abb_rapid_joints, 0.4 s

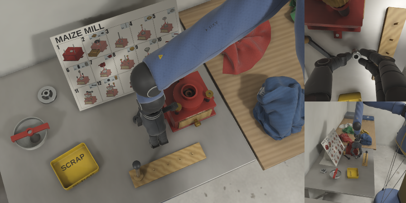R joints 97 30 -123 120 -61 -6 3, 590 -121 45, -4 0 -100, -99 13 4, 20, tips 0 -22 176, 15 22 178, -15 20 178. Torso joints 764. Base. Camera 249 66 1213, 35 -19 -92, -50 -86 -1
MoveAbsJ [97.5,30.2,-123.2,119.6,-61.2,-6.4,2.9], vmax, fine, tool0;
g_MoveTo 20.4;
Set_thumb [0.0,-22.0,176.4];
Set_index [15.2,21.5,177.9];
Set_middle [-15.2,20.2,178.1];
Set_torso [764.0];
Set_base [0.0,0.0,0.0];

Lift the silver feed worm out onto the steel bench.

MoveAbsJ [97.5,30.2,-123.1,119.6,-61.2,-6.5,3.0], vmax, fine, tool0;
g_MoveTo 31.0;
Set_thumb [0.0,-28.5,176.5];
Set_index [15.2,27.9,178.0];
Set_middle [-15.2,27.1,178.3];
